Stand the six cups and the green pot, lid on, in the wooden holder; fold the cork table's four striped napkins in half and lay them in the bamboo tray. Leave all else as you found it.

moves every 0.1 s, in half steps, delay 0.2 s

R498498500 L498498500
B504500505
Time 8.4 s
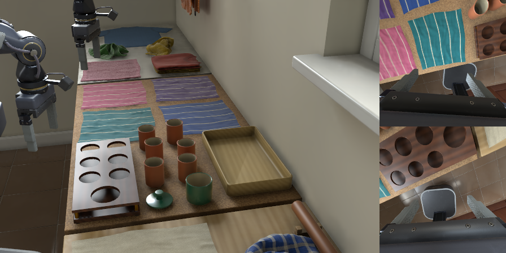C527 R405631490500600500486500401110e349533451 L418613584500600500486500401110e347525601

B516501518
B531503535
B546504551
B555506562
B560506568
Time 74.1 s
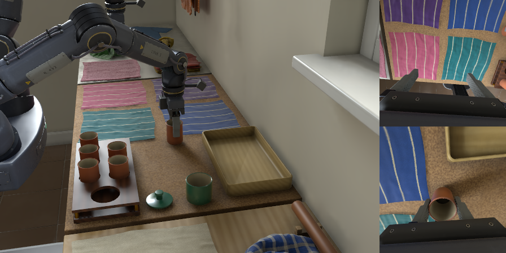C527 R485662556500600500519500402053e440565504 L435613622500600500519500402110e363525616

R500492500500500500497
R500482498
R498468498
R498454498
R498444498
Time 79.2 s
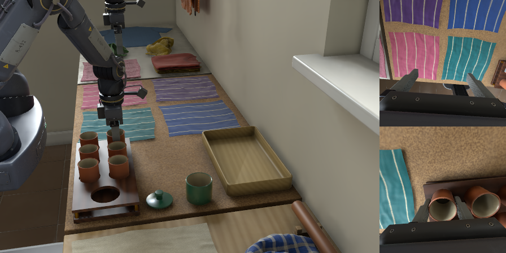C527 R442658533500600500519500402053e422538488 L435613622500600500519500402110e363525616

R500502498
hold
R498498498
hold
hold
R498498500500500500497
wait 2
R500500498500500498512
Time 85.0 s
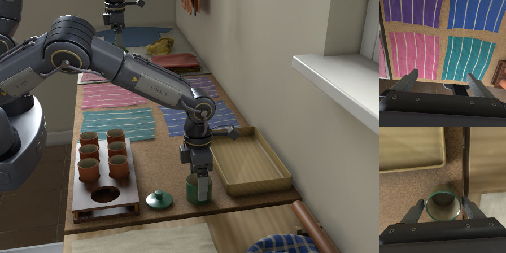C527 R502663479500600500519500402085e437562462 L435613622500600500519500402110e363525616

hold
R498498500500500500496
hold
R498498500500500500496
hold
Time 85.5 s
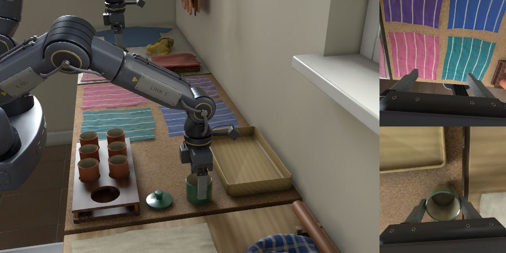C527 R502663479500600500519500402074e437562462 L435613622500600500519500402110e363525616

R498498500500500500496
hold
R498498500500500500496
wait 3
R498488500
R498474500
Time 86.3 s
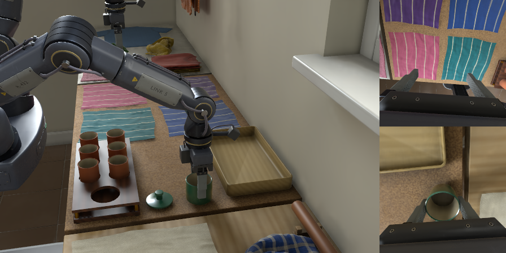C527 R502663479500600500519500402067e437562462 L435613622500600500519500402110e363525616

R498458500
R498448500
R498444500
R494444500498500498500
R482450499
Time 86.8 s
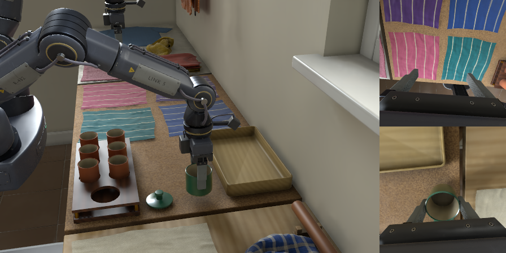C527 R502654479500600500519500402067e435559462 L435613622500600500519500402110e363525616

R468458496
R456476492
R448490491
R444496491
R444498491e469476480
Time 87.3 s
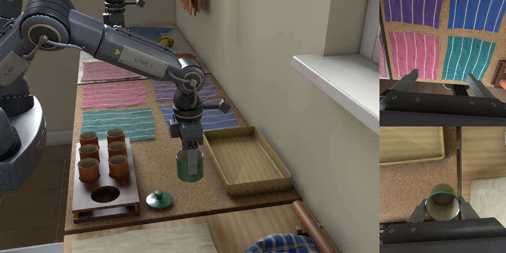C527 R495645479501600499519499402067e429550461 L435613622500600500519500402110e363525616

R444498491
R444498491
R444496491
R446498491
R444498493
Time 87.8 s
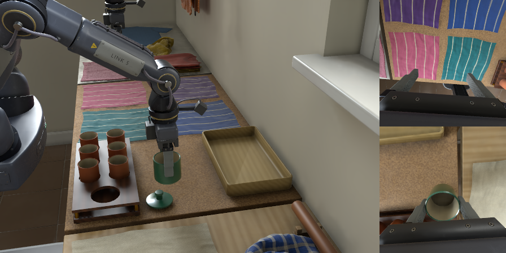C527 R481645477501600499519499402067e420542457 L435613622500600500519500402110e363525616

R446498493
R444498491
R444498491
R444498491
R444498491
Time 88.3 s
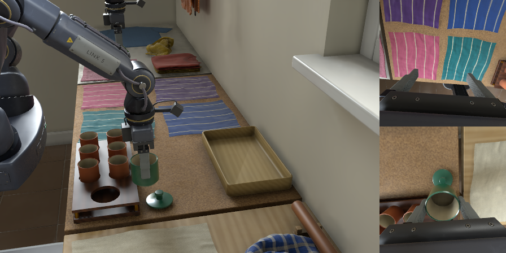C527 R467645475501600499519499402067e411536455 L435613622500600500519500402110e363525616

R444498491
R446498491
R444498491
R444502493
R450514494
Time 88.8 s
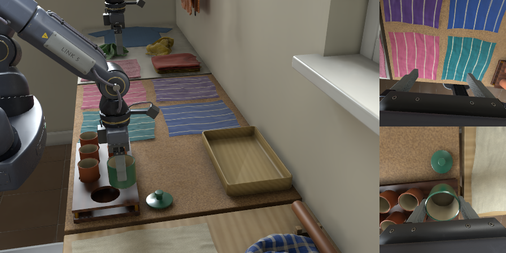C527 R453645473501600499519499402067e402531454 L435613622500600500519500402110e363525616

R458524494
R474528495
R488526499
R496514500
hold
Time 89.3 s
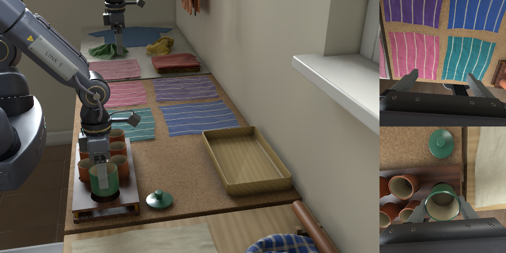C527 R444650472500600500519499402067e397530454 L435613622500600500519500402110e363525616

R498498500
hold
hold
R498502500
R498508500
R498510498
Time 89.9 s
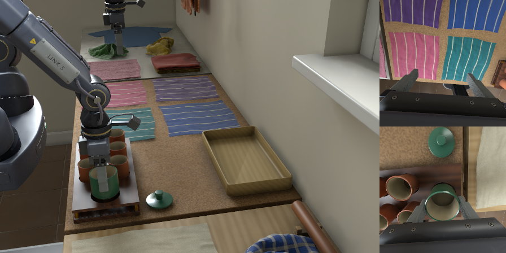C527 R444651472500600499519499402067e399530454 L435613622500600500519500402110e363525616

R498510500
R498510500
R498510500
R498510500
R498510500
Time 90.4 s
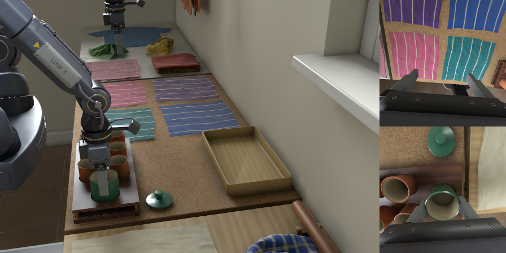C527 R444654472500600499519499402067e401532453 L435613622500600500519500402110e363525616

R498510500
R498510500
R498510500
R500508500
R500506500
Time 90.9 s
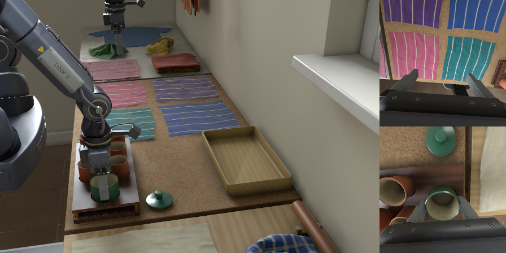C527 R444657472500600499519499402067e404533454 L435613622500600500519500402110e363525616

hold
R498502500
hold
hold
R498500500
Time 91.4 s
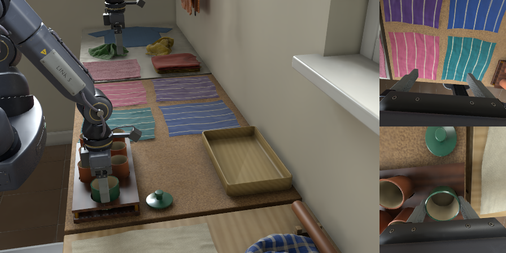C527 R444659472500600500519499402067e406534454 L435613622500600500519500402110e363525616

R498502500
R498498500
hold
hold
hold
hold
hold
R498498500500500500512
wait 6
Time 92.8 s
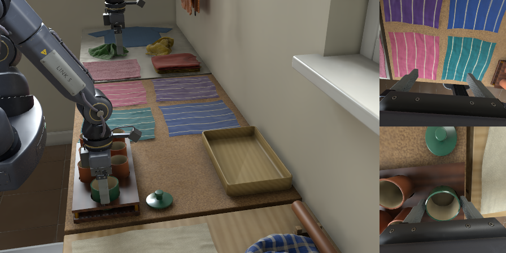C527 R444659472500600499519499402079e406534454 L435613622500600500519500402110e363525616

hold
R498490500
R498478500
R498464500
R500456500502500500500
R510456500
R520462503500500500497
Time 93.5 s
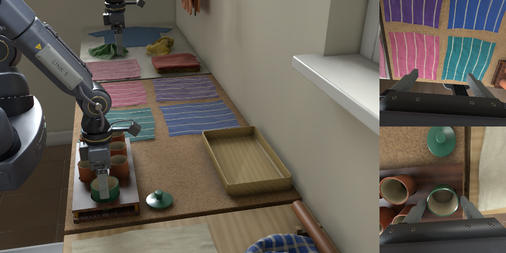C527 R444654472500600500519499402079e403532454 L435613622500600500519500402110e363525616

R534476504
R542490506500500500496
R546500506500500500497
R546502506500500500496
R546502506
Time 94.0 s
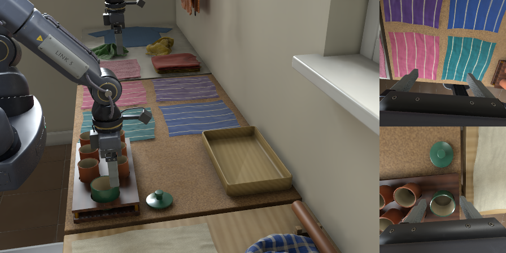C527 R452648472500600500519500402073e401531454 L435613622500600500519500402110e363525616

R546502506500500500496
R548504506
R548508506500500500496
R546512508
R544516508500500498496
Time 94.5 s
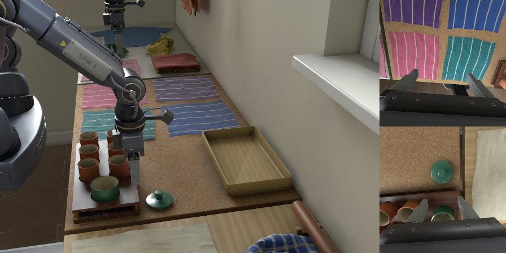C527 R464649474500600500519500402063e409536455 L435613622500600500519500402110e363525616

R540520508
R536524508500500500496
R526532505500500500500
R518540503500500498496
R508544502
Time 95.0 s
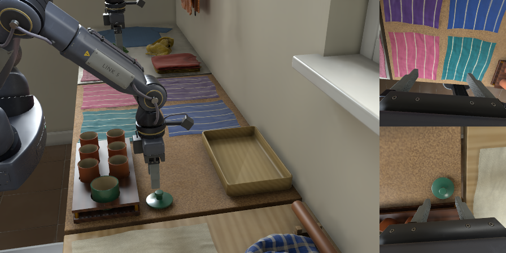C527 R475654476499600500519500402055e419542456 L435613622500600500519500402110e363525616

R502546502500500500496
R498538500500500500500
R498526498500500500496
R498512500
hold
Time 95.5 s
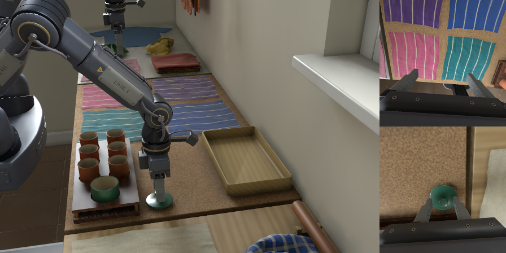C527 R477665476500600500519500402043e426549457 L435613622500600500519500402110e363525616

hold
R498498500
R498498500500500500496
hold
R498498500500500498496
hold
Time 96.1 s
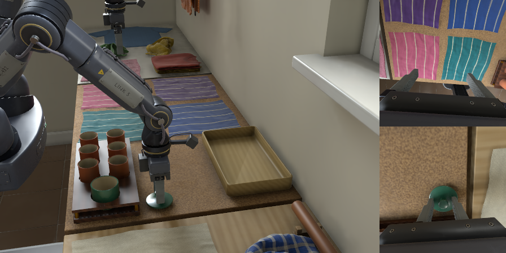C527 R477666476500600500519500402039e427550458 L435613622500600500519500402110e363525616

R498498500500500500496
hold
R498500500500500500496
hold
R498498500500500500496
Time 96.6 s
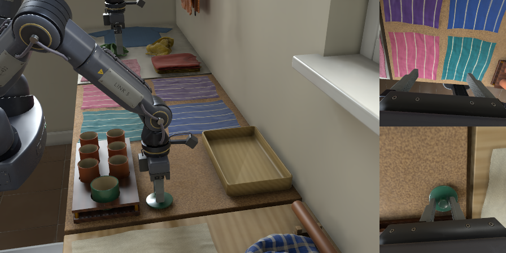C527 R477666476500600500519500402031e427550458 L435613622500600500519500402110e363525616

hold
R500498500500500500496
hold
R498500500500500500496
hold
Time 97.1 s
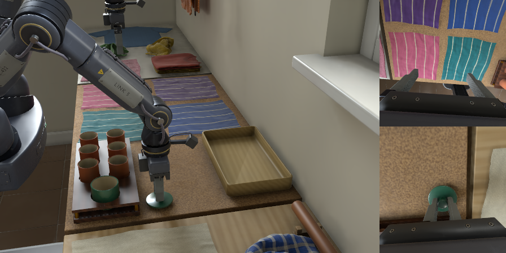C527 R477666476500600500519500402021e427550458 L435613622500600500519500402110e363525616

R498500500500500500496
hold
R498500500500500500505
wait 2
R498490500
R498478500
R498462500
R498452500
R498448500
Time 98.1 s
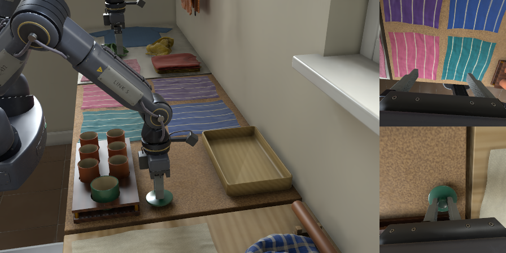C527 R477664476499600500519500402020e426549457 L435613622500600500519500402110e363525616

R500450500
R498450500e476482491
R496448498
R488452497
R480456497
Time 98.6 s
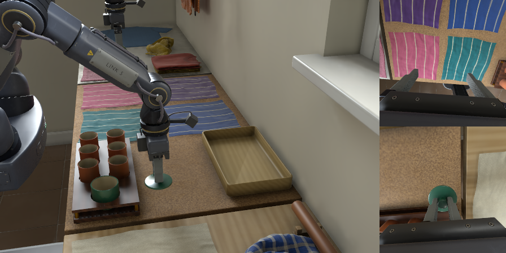C527 R477651476500600500519500402020e420543457 L435613622500600500519500402110e363525616

R466468496
R456480494
R450490492
R450496492
R448498491
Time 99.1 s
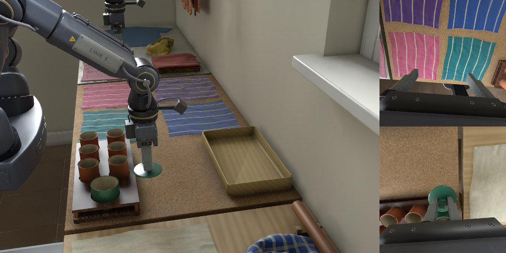C527 R469643475500600500519500402020e411537455 L435613622500600500519500402110e363525616

R450500492
R448498491
R448498493
R448498493
R450500492
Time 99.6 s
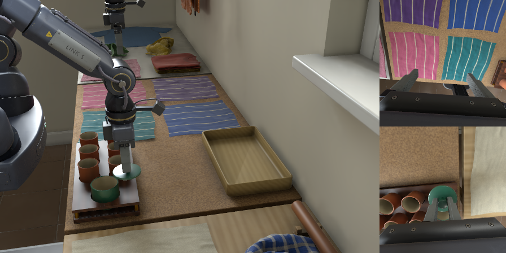C527 R457643473500600500519500402020e403532454 L435613622500600500519500402110e363525616

R452504492
R454510494
R468516494
R484520497
hold
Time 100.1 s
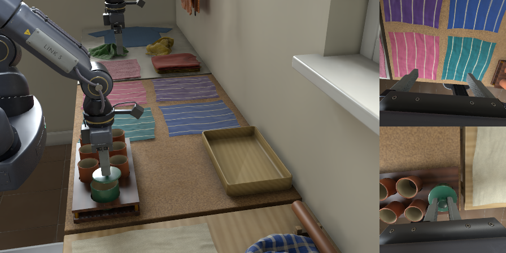C527 R445644472500600500519500402020e395528454 L435613622500600500519500402110e363525616

R498504500
hold
R498498500500500498500
hold
hold
R498500500
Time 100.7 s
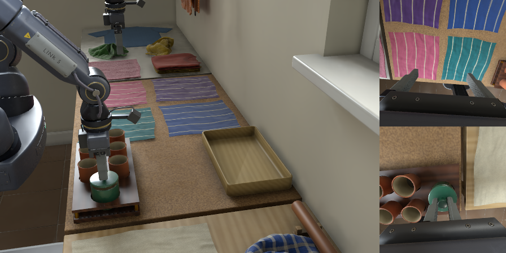C527 R444647472500600500519500402020e396529454 L435613622500600500519500402110e363525616

R500502500
R500506500
R500508498
R498508498
hold
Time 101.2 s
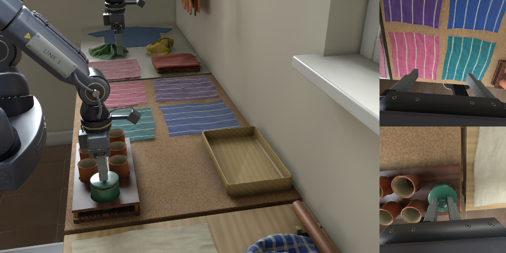C527 R444647472500600500519500402020e396529454 L435613622500600500519500402110e363525616

R498502500
hold
R498502500
hold
R498502500
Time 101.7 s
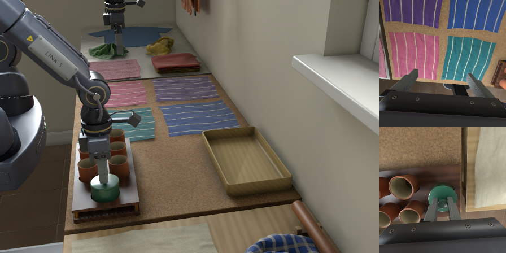C527 R444649471500600500519500402020e397530454 L435613622500600500519500402110e363525616

hold
R498502500
hold
R498502500
R498504500
hold
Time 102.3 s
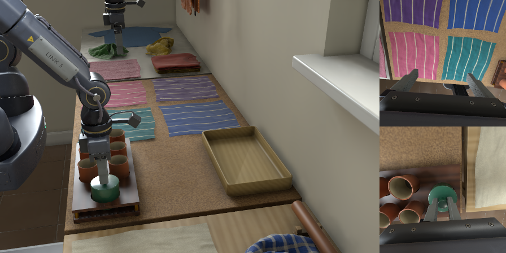C527 R444649471500600500519500402020e398530454 L435613622500600500519500402110e363525616

R498498500
hold
hold
hold
hold
hold
R498500500500500500519
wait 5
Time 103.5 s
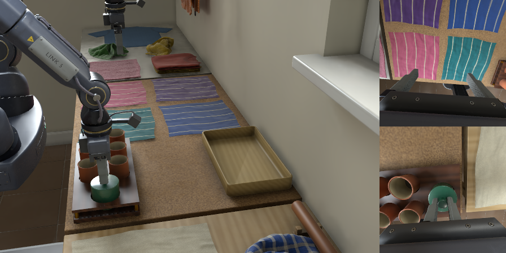C527 R444649471500600500519500402027e398530454 L435613622500600500519500402110e363525616

hold
hold
R498482500 L498502498500506500500
R498464502 L496508496500514500493
R498444510 L494514494500524500500
R497436522500498500500 L494516494500530500488
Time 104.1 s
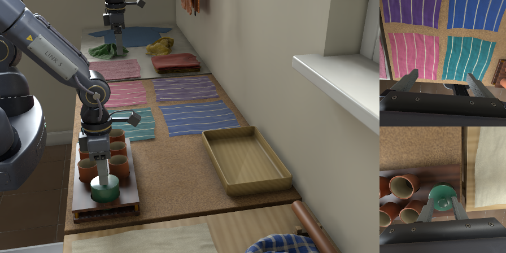C527 R444647472500600500519500402039e397529454 L435613622500600500516500401110e363525616

R496446534500490500500 L494518492500534500500
R494468542500480500500 L494520492500534500483
R493486552500470500500 L495520490500534498500
R491496558500466502500 L494518492500532498495
R491498568500462500500 L492518492500532500500
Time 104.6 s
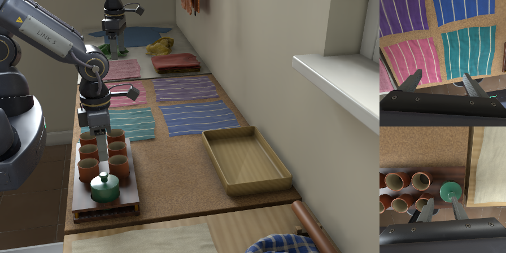C527 R444636479501600500528500404039e389526455 L434618620500600500488500401093e364526616

R490498574500462500503 L494518492500532500495
R490500580502462500500 L495520490500534500500
R492500578502464500500 L495518490500534500496
R490500580500462500500 L495518490500534500500
R490498578500464500500 L494518492500532500495
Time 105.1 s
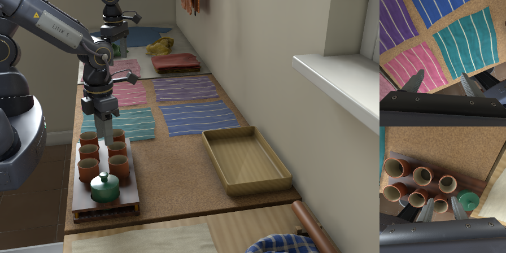C527 R442636498500600500558500418042e394527458 L433623618500600500460500408079e365526617

R490498580500464500500 L494518492500532500500
R492498576502464500500 L494518492500532500495
R490500578502462500500 L495520490500534500500
R490498578500462498500 L495520490500534500495
R490498578500464500500 L494518492500534498500
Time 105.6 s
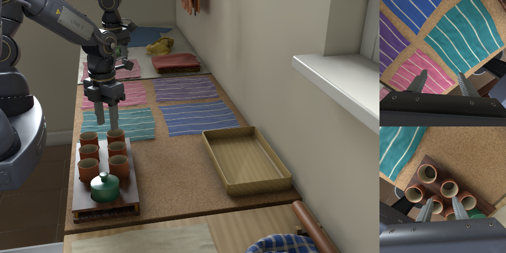C527 R440635518500600500581500442042e405529465 L432628616500600500435500424069e366527618

R490498578500464500500 L494518492500534498495
R492500576502464500500e542522540 L494518492500534500500
R492500576502462500500e540524542 L494518492500532500495
R490500578500462500500e538524548 L494518492500532500500
R490498578500464498503 L494518492500532500496
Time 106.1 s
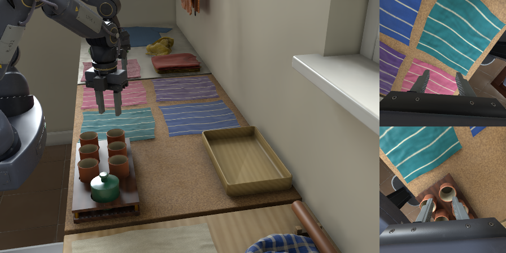C527 R439635538500600500596500471042e415533475 L431634614500600500415500448054e368528619

R490498574500464498500 L496518492500534500500
R493502568500464500500 L496518492500534500495
R493512558502468500500 L496520494500532500500
R494524550502472500500 L494526494500530500500
R494546534502484500500 L494542492500518498500
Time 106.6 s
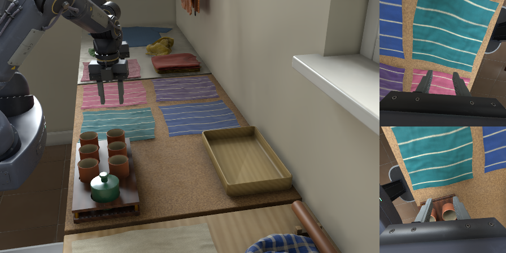C527 R437636557500600500600500504045e423539488 L431639612500600500403500475045e371529621

R495564522500494500500 L495560490
R500576508 L496570494500502500500
R500578502 L498570496
R498580498 L498570498
R498576498 L498568498
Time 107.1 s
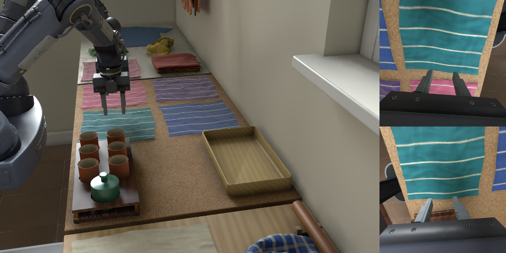C527 R437651564500600500599500514045e429547499 L430653611500600500401500486045e379534623

R498560498 L498556498
R498544498e515528513 L498540498
R498524498 L498520498
L500506500
hold
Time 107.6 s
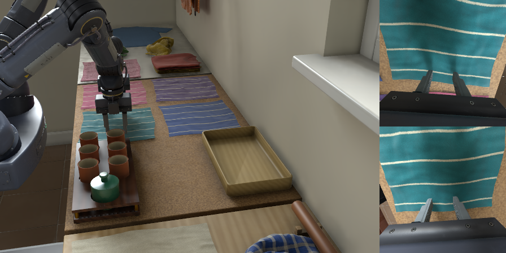C527 R437667564500600500599500514045e434555506 L430667610500600500401500486045e390541624

hold
L498498498
hold
L498496496
L496496496
hold
L498498498
hold
